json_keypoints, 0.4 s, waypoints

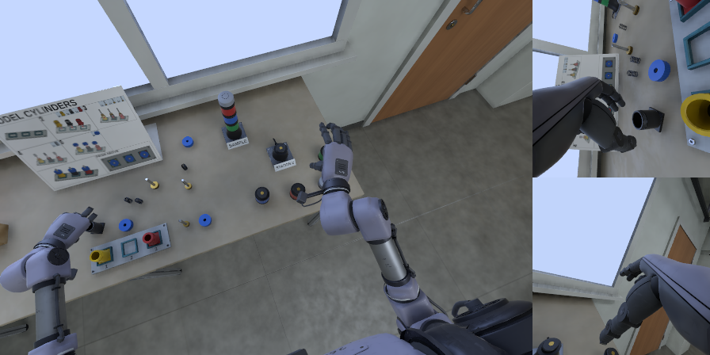R 457 -265 1124, 72 -13 -68, 57 -46 68, 96, tips 15 -12 123, 26 105 124, 5 106 125, -16 106 122, -40 102 103. L 538 516 933, 44 39 -81, -67 75 0, 58, tips 15 -10 125, 24 -83 126, 5 -83 125, -11 -40 66, -27 -38 60. Base. Camera 213 -19 1685, 34 -12 -93, -34 -94 0
{"right": {"points": [370.5, -250.3, 1206.3, 423.8, -238.9, 1084.7, 489.9, -291.9, 1164.0], "thumb": [15.0, -12.0, 123.1], "index": [25.9, 105.4, 124.4], "middle": [5.0, 106.3, 125.3], "ring": [-16.1, 106.2, 121.7], "little": [-39.7, 102.0, 103.2]}, "left": {"points": [484.6, 468.8, 1029.5, 511.6, 544.5, 932.3, 563.5, 486.6, 932.7], "thumb": [15.0, -10.3, 124.5], "index": [23.8, -83.1, 125.5], "middle": [5.0, -82.9, 125.1], "ring": [-11.3, -40.3, 66.0], "little": [-27.1, -37.6, 59.5]}, "base": [0.0, 0.0, 0.000]}

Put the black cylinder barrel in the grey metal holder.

{"right": {"points": [370.5, -250.6, 1206.7, 423.8, -239.1, 1085.1, 489.9, -292.1, 1164.3]}, "left": {"points": [485.4, 468.7, 1018.5, 512.3, 545.2, 921.7, 564.5, 487.0, 921.8], "thumb": [15.2, -10.7, 124.5], "index": [23.9, -83.8, 125.5], "middle": [5.0, -83.0, 125.8], "ring": [-11.5, -39.7, 65.2], "little": [-27.3, -37.6, 59.6]}, "base": [-0.1, -0.7, 0.000]}
